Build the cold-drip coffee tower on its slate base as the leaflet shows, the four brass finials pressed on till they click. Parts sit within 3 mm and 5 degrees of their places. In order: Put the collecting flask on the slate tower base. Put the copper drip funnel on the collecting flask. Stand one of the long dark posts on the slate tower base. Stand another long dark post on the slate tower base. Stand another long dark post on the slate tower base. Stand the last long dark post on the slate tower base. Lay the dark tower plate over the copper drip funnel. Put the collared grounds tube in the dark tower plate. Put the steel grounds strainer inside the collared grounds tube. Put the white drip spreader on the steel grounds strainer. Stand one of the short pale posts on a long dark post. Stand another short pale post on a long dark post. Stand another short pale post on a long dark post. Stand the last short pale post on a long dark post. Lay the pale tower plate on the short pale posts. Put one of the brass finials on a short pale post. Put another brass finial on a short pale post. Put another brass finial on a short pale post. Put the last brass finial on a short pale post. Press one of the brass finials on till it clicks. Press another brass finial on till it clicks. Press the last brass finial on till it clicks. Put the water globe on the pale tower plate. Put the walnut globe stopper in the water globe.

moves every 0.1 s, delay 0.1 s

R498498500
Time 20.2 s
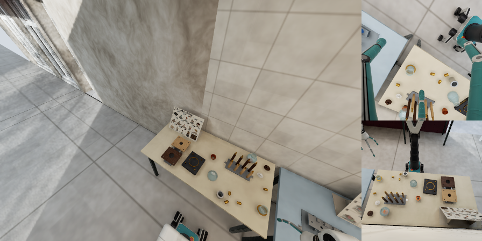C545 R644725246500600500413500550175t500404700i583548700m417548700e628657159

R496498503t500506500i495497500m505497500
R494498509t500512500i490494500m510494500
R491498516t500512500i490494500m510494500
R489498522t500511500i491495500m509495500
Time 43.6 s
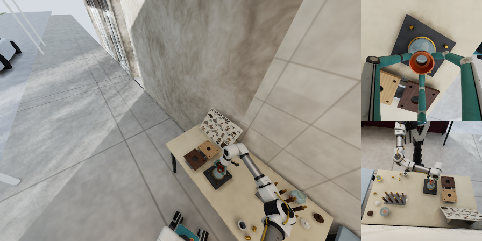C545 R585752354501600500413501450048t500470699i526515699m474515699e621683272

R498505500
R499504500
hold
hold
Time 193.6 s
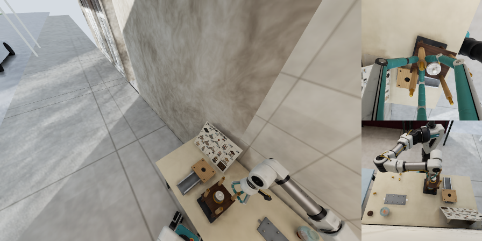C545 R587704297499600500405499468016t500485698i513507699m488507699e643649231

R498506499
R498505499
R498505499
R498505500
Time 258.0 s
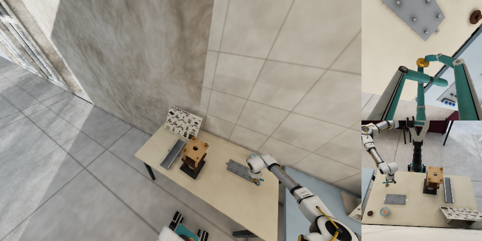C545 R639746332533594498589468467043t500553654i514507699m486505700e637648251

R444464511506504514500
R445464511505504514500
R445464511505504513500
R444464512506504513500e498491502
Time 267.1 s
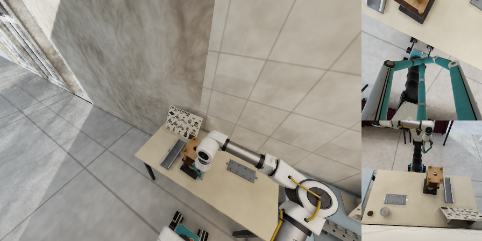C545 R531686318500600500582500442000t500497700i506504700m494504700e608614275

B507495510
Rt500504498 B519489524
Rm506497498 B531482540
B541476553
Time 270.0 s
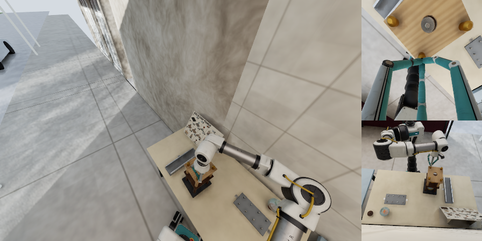C545 R530694318500600500582500443000t500496699i506504699m494504699e608618278

hold
Rt500503499
hold
hold
R499498499
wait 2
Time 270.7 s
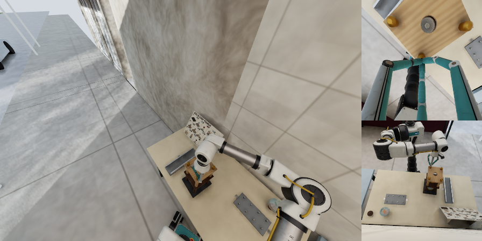C545 R530694318500600500582500443000t500496699i506504699m494504699e608618277

R499499500
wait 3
R498500499
R498502499
R498504499
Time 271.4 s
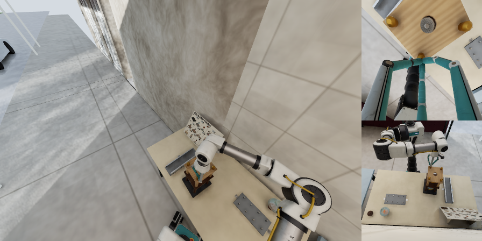C545 R530694318500600500582500443000t500496699i506504699m494504699e608618277

R498506500i496498498
R498506500
R498506499
R498507499t500507498i491495496m508495496
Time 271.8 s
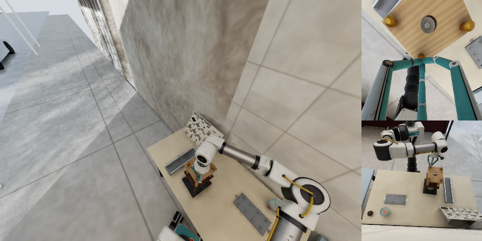C545 R530696319500600500582500443000t500497698i506505699m494505699e609619278

R499509499i491495497m509494497
R499511499t500507499i491494497
R499513499m509493497
R499499500t500507499
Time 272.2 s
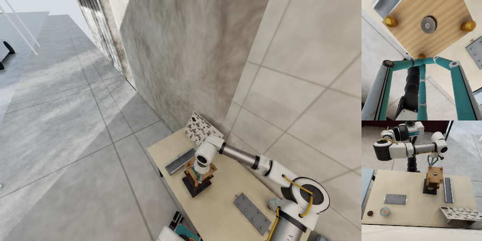C545 R530696319500600501582501443000t500499698i506505699m494506699e609620279

hold
Rm509492496
Rt500508498i491493496m510492496
Rt500506498
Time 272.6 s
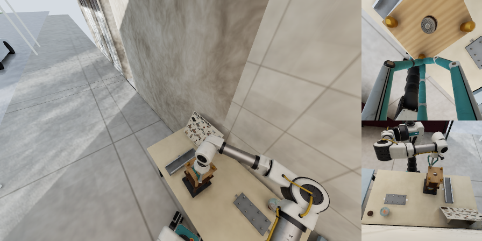C545 R530696319500600500582500443000t500499699i506505700m495505700e608619278

Rt500507497i489492495m511491495
Rt500508497i488491495m513491495
R503496501i491493496m510492496
R511487506500499500500t500508498
R523483514t500507497
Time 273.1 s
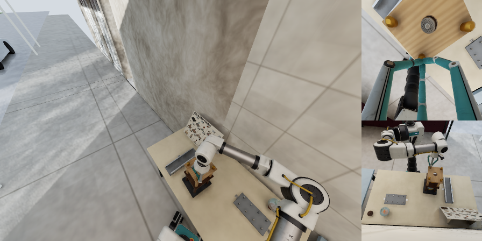C545 R531695319500600500582500443000t500498699i506504700m495505700e609619277

R536486523t500508497i489492496m511492495
R546493528t500510496i488492495m513491494
R551498532t500511496i486491494m514491494
R548502530t500512495i485490493m515490493e516510489
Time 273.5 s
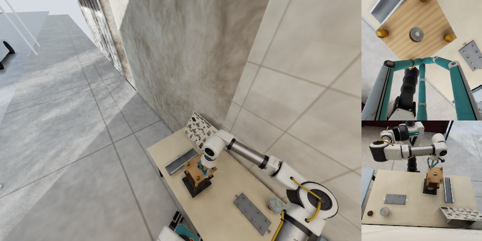C545 R544691327499600500583500444000t500498699i505504700m495504700e615622273

R540507526t500513495i484489492m516489492
R527508518t500514494i482489491m518488491
R513506510t500506497i492495496m508494496
Rt500503499i496497498m505496498
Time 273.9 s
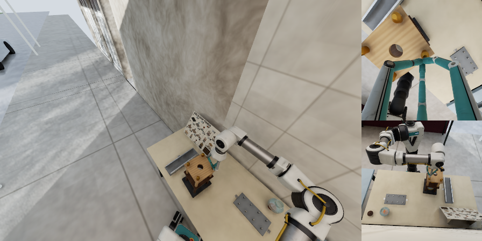C545 R557694335499600500583500444000t500498699i505504700m495504700e618625271

R499499500t500503499
Rm505497498
hold
hold
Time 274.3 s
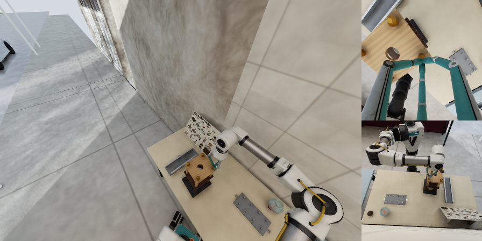C545 R557694336500600500583500444000t500497699i506504700m495504700e618625271

hold
Ri495497498
R499499500500501499500
R499501500
R499503500t500503498
R498505499
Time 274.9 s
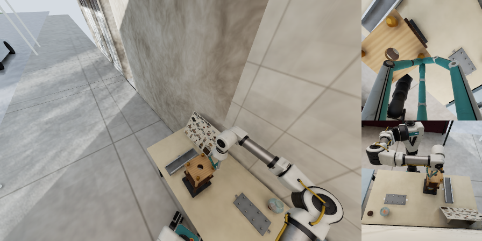C545 R558695336501600500582499443000t500497699i506504700m495504700e618625272

R498506499
R499506499t500505499
R499508500t500508498i491495496m509494496
R499510500500500500500t500508498
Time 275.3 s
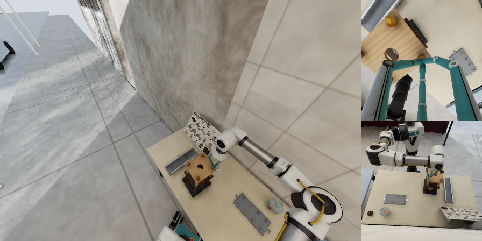C545 R558696337500600500582500443000t500498698i506505700m495506700e618625272

R499513500
R500514499t500507498i492493496
R499499500t500506498
Rt500507499
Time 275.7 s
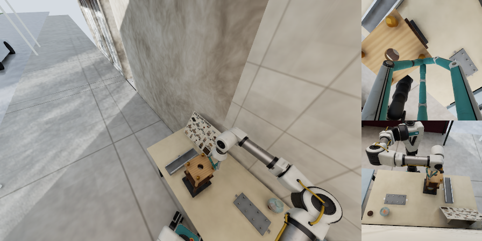C545 R558696337500600501582500443000t500498698i505505699m495506699e619626273

hold
Rt500508498i491493496m509492496
Rt500506498m510492496
R499500499t500508497i489492495m511491495
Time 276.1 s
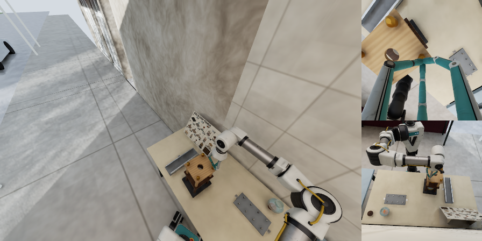C545 R558696336500600500582500443000t500498699i505505699m495505699e618626272

R498496502t500509497i488491495m512490495
R494488507t500508497i491493496m509492496
R487483517t500507497i490493496m510492496
R479485530t500508497i489492496
R472492539t500509497i488492495m512491495
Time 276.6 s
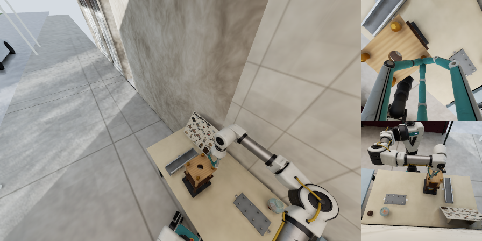C545 R554692342500600500582500443000t500498699i505504700m495505700e613624276

R469497545t500510496i487491494m513490494
R471501543t500512495i485490493m515490493
R475506535i484490492m516489492
R483509524t500514494i483489491m517488491
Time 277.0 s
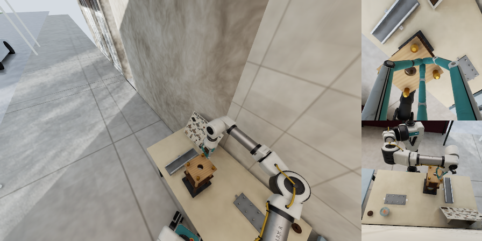C545 R545692356500600499582499443000t500498699i505504700m495505700e601625287

R490507513t500506497i491494496m509493496
R496502505t500503499i496497498m504496498
hold
hold
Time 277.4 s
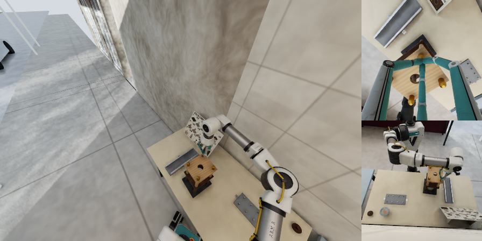C545 R543694359500600500582500443000t500497699i506504700m495504700e598627289

hold
Rt500504498m505497498
hold
R498500500500499501500
R498502500
R498505500
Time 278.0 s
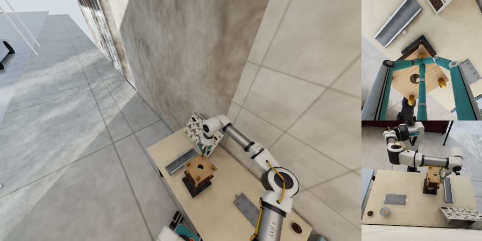C545 R543694359500600500582500443000t500497699i506504700m495505700e598627289

R498506499
R498506499
R498507499t500508498i492495496m508494496
R499509500i491494496m509494496
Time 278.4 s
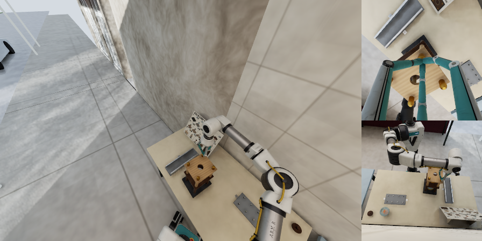C545 R543696359499600501583501444000t500497698i506505700m495505700e599628289

R499511500t500508498m509493496
R499513500
R499515500
R499499500t500508498i491493496m509492496
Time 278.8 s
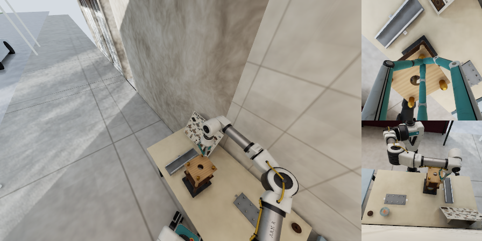C545 R543696360499600501583502444000t500498698i506505699m495506699e599628290

hold
hold
hold
Rt500506498i490492496m510492496
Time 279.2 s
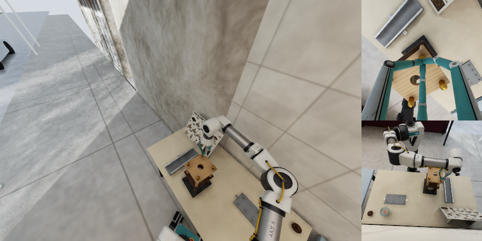C545 R543696360499600500583501444000t500499699i505505699m495506699e598628290

Rt500508497i489491495m511491495
Rt500507498i490492496m510492496
R492493495500501499500t500510496i486490494m514490494
R483485489t500509497i488492495m512491495
R469483481t500510496i487491494m513490494
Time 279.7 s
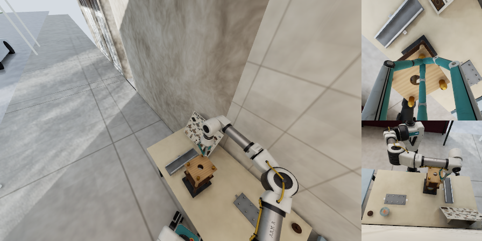C545 R542695359500600500582500443000t500498699i505504699m496505699e597627289

R457487474499500499500t500511495i486490493m514489493
R449494469t500512495i484489493m516489493
R446499468t500513495i483489492m517488492
R451504470500500500500t500515494i482488491m518487491
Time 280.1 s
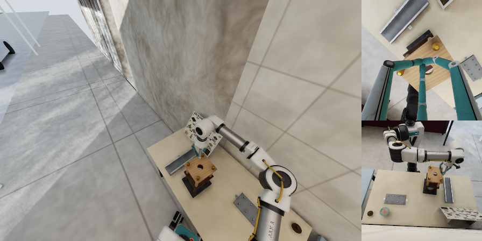C545 R528692350501600500582499443000t500498699i505504699m496505700e592623291

R459508474t500514495i483489492m517488492
R474508483t500505498i494495497m506495497
R486505492t500503499i496497498m504496498
hold
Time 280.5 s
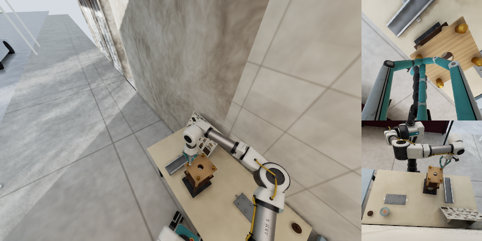C545 R516694342501600500582499443000t500497699i505504699m495505700e589623293

hold
Rm505496498
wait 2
R499499499
R499500499500500501500
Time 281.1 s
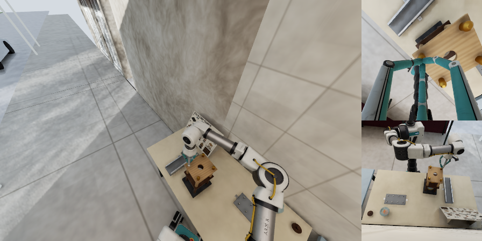C545 R515694342500600500582500443000t500497699i506504700m495505700e589623293

R499503499
R499505499t500503499m505497498
R498506499i495497498
R498506499t500503498
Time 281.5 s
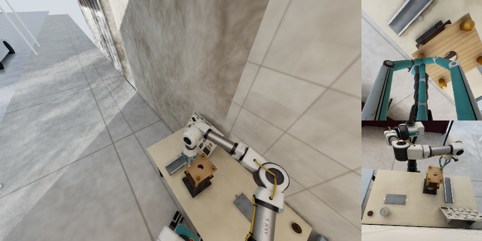C545 R515696341499600500582500443000t500497699i506505700m495505700e590624293

R498508499t500508496i488493494m512492494
R499510500t500516493i478487489m521486489
R499512500t500514495i483490492m516489492
R498513500t500508498i490494496m509493496
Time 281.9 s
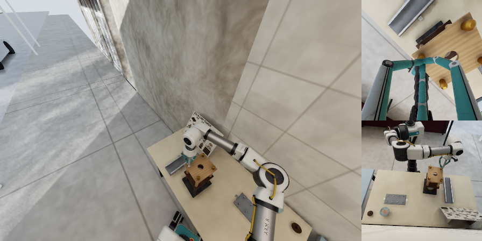C545 R515696342499600500582501443000t500499697i506504699m495505699e590625293

R498499501t500507499i491494497m508494497
hold
hold
R498500499i490492496m510492496
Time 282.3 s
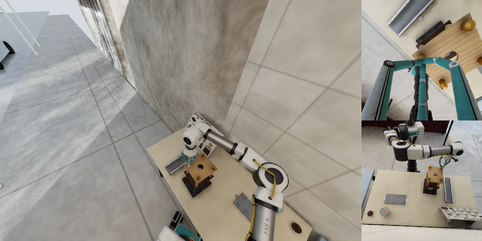C545 R515696342499600500582500443000t500499698i506505700m495506700e589624293

Rt500508498i488491495m512490495
Rt500509497i487490494m513489494
Rt500510496i485490493m514489493
R498497499t500509496i487491493m513490493
R498486499t500495499i499498497m500497497
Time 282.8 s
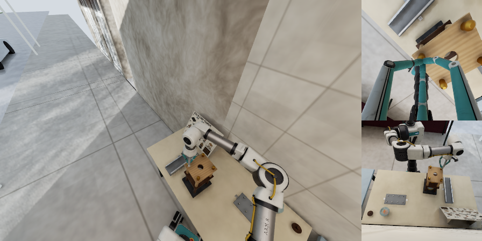C545 R515696342499600500582500443000t500499699i505505699m496505700e590624293

R501474498t500475501i518509500m482508500
R508463494t500466501i528516501m472515501
R519464488t500471501m475515502
R534480480i513507500
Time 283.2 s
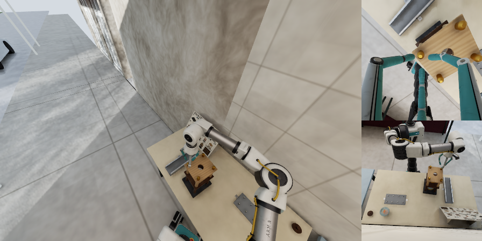C545 R518686340499600500582500443056t500465700i530518700m471517700e592620290

R547499473t500497500
R554513470m499500499
R556519469
R554521469e549514463
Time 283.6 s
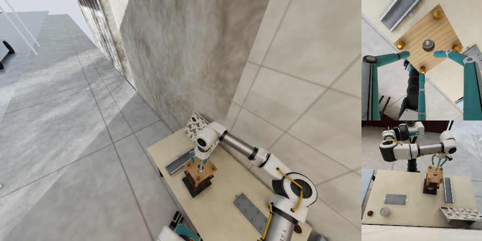C545 R536688331499600500582501443064t500462700i533519699m467519699e609622279

R553522469499500499500i499500500
R553522469
R554522470
R554522471
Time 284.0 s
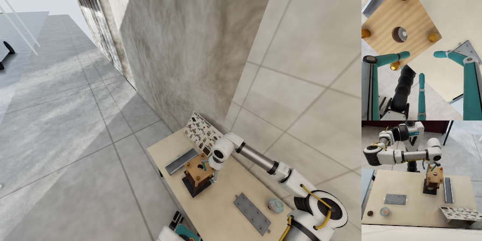C545 R555696321500600500582501443064t500462700i533519699m467519699e624628265

R555522472
R555522473e533520448
R556523475
R557522477
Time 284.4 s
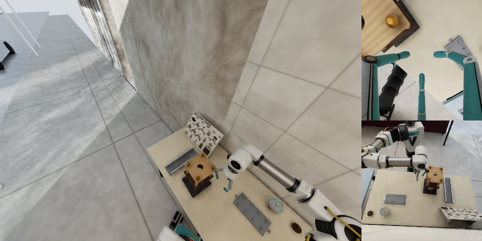C545 R574704312500600500582500443064t500462700i533519699m467519699e636635248

R557522478
R558522480
R558522481500500499500e515520449
R559522483e511516451
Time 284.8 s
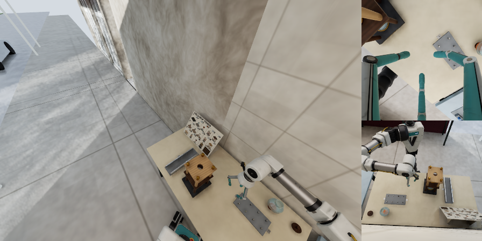C545 R595713305500600500582500443064t500462700i533519699m467519699e643642231

R559522484
R560522487
R560522488
R561522490
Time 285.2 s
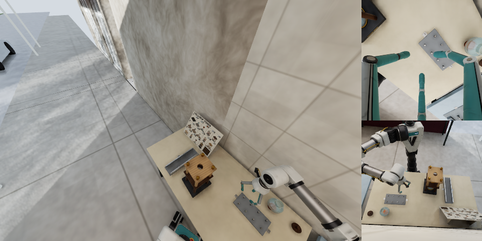C545 R616721300500600500582500443064t500462700i533519699m467519699e645648217

R561522491
R561522492
R561522493e500509484
R562521494e500506489
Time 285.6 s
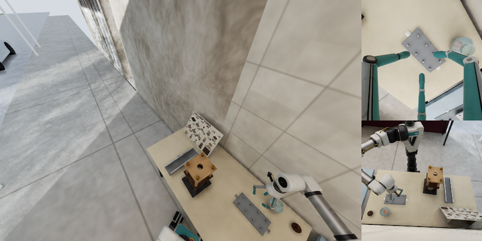C545 R638729298499600500582500443064t500462700i533519699m467519699e645652210

R562521494
R562521494
R561522493
R560523494
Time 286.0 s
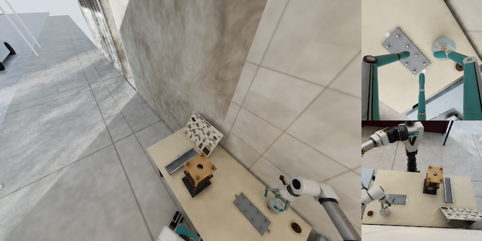C545 R660738296499600499582500443064t500462700i533519699m467519699e645655209

R554524494
R538525496
R522523498
R508514499
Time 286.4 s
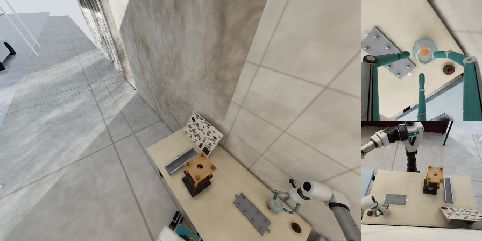C545 R675747295499600500582500443064t500462700i533519699m467519699e645658212

hold
hold
hold
hold
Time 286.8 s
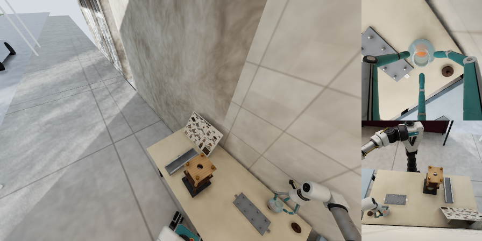C545 R676749295500600500582500443064t500462700i533519699m467519699e645659212

R499498500
hold
R498497500
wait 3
R498505499
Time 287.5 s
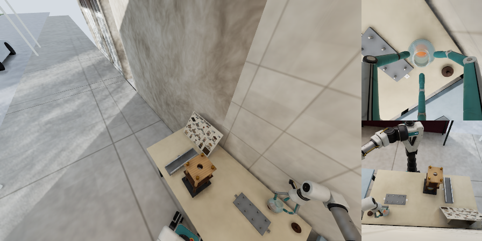C545 R676748295500600500582500443064t500462700i533519699m467519699e645659212

R498513498
R498518498
R498518498
R498511499
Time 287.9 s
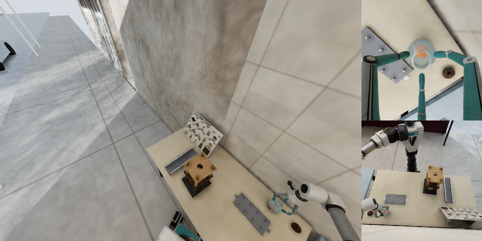C545 R675754294500600500582500443064t500462700i533519699m467519699e645660213

hold
hold
hold
Rt500503500i498498500m502499500
Rt500508500i493495500m507496500
